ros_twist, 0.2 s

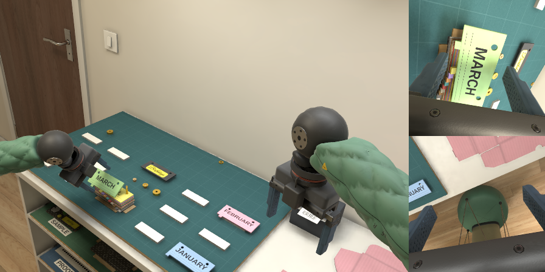R 651 -85 1090, 0 0 -100, 0 -100 0, 110. L 533 521 885, 57 15 -80, 78 19 59, 70. Camera 144 -369 1606, 58 64 -51, 77 -64 6

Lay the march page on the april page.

right_twist: {linear: {x: -0.001, y: 0.001, z: 0.001}, angular: {x: 0.00, y: 0.00, z: 0.00}}
right_gripper: {position: 0.110}
left_twist: {linear: {x: 0.022, y: 0.010, z: -0.030}, angular: {x: 0.00, y: 0.00, z: 0.00}}
left_gripper: {position: 0.070}
